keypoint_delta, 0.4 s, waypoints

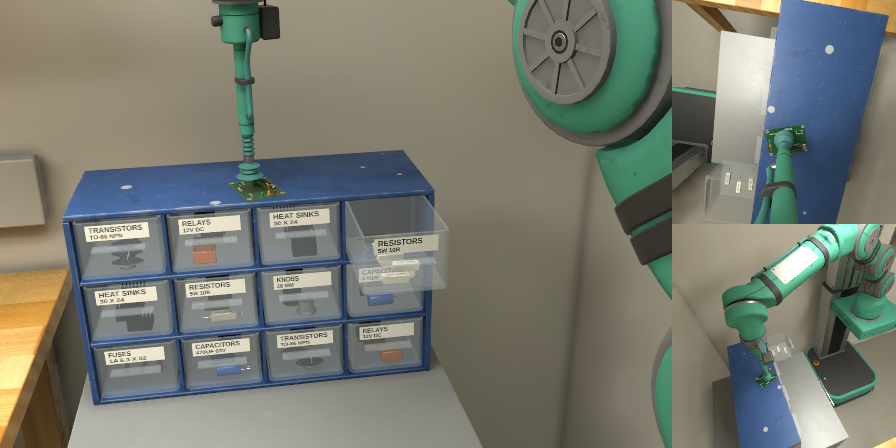R -111 301 883, 0 100 0, -45 0 89, 40. Camera 581, -1 38 92, 100 2 0

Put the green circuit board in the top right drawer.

R499522503481501535517501464
